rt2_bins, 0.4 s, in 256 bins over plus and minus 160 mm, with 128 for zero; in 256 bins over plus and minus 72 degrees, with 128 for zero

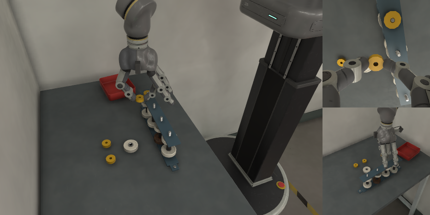R 552 20 152, 0 0 -100, -95 31 0, 22, tips 0 -25 175, 30 99 175, 0 21 178, -30 102 174. Base. Camera 725 641 629, -29 -72 -63, -94 35 2

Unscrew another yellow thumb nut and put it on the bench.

0 169 119 114 129 128 44 242 128 128 128 128 128 128 128 128 128 128 128 128 128 128 128
